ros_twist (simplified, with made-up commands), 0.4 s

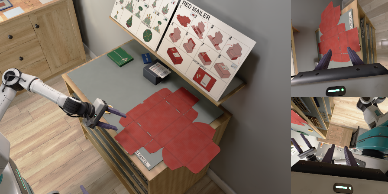R 300 -148 156, 1 91 -42, -99 -4 -11, 40. L 615 50 142, 65 -26 -72, -76 -8 -65, 67. Base. Camera 319 -593 1190, 36 51 -78, 81 -58 -1

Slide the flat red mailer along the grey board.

right_twist: {linear: {x: 0.125, y: 0.089, z: -0.043}, angular: {x: 0.59, y: 1.10, z: -0.87}}
right_gripper: {position: 0.040}
left_twist: {linear: {x: 0.149, y: -0.014, z: -0.032}, angular: {x: -0.90, y: 0.11, z: 1.15}}
left_gripper: {position: 0.067}
cmd_vel: {linear: {x: 0.000, y: 0.000}, angular: {z: 0.000}}
